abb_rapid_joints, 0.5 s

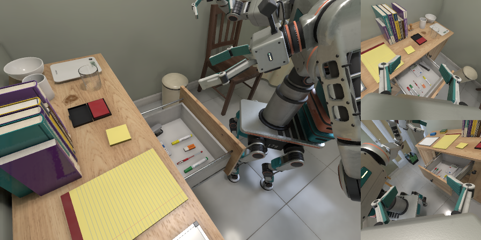R joints 80 26 -39 92 -96 107 -62, 529 -31 1085, -31 83 -47, 95 23 -22, 144. L joints 11 71 45 138 -137 109 -7, 498 464 1090, 80 -6 -60, -10 -99 -4, 119. Torso joints 195. Camera 499 895 1347, 10 -67 -73, -97 -22 7
T_ROB_R: MoveAbsJ [79.8,26.2,-39.3,92.3,-96.4,107.2,-62.4], vmax, fine, tool0;
T_ROB_R: g_MoveTo 143.9;
T_ROB_L: MoveAbsJ [10.7,70.6,45.2,138.5,-137.5,109.2,-6.7], vmax, fine, tool0;
T_ROB_L: g_MoveTo 118.8;
Set_torso [194.6];

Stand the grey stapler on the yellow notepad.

T_ROB_R: MoveAbsJ [79.8,26.2,-39.2,92.3,-96.3,107.1,-62.5], vmax, fine, tool0;
T_ROB_L: MoveAbsJ [18.6,72.1,12.0,136.6,-148.9,99.8,25.8], vmax, fine, tool0;
T_ROB_L: g_MoveTo 91.0;
